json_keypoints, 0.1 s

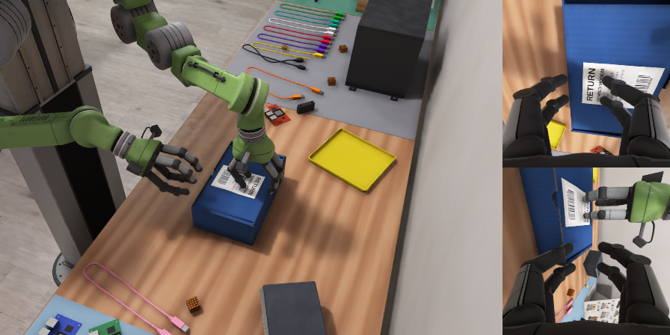R 414 -96 134, 89 19 -41, 41 5 91, 36, tips 18 -26 147, 18 26 147, -18 26 146, -18 -26 147. L 541 3 95, 12 2 -99, -99 -10 -12, 51, tips 18 30 145, 18 -36 146, -18 -36 147, -18 31 145. Base. Camera 827 -660 891, -29 63 -72, 90 44 3
{"right": {"points": [306.9, -117.9, 183.6, 402.3, -96.9, 108.5, 425.3, -94.1, 159.1], "thumb": [18.4, -25.9, 146.5], "index": [18.4, 25.7, 146.6], "middle": [-18.4, 25.6, 146.5], "ring": [-18.4, -25.8, 146.7]}, "left": {"points": [527.5, 0.4, 214.3, 506.5, -0.5, 91.0, 576.3, 6.7, 99.3], "thumb": [18.4, 30.5, 144.8], "index": [18.4, -36.2, 146.3], "middle": [-18.4, -36.3, 146.6], "ring": [-18.4, 31.1, 145.1]}, "base": [0.0, 0.0, 0.000]}

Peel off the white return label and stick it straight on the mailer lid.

{"right": {"points": [307.7, -117.7, 183.0, 402.9, -96.8, 107.8, 426.0, -94.1, 158.3], "thumb": [18.5, -25.2, 146.2], "index": [18.4, 25.8, 146.6], "middle": [-18.4, 25.7, 146.4], "ring": [-18.4, -25.8, 146.8]}, "left": {"points": [504.5, -2.3, 205.9, 480.2, -2.3, 82.2, 556.0, 5.3, 91.1], "thumb": [18.3, 35.9, 147.0], "index": [18.4, -36.5, 146.4], "middle": [-18.4, -36.6, 146.6], "ring": [-18.4, 35.6, 146.7]}}
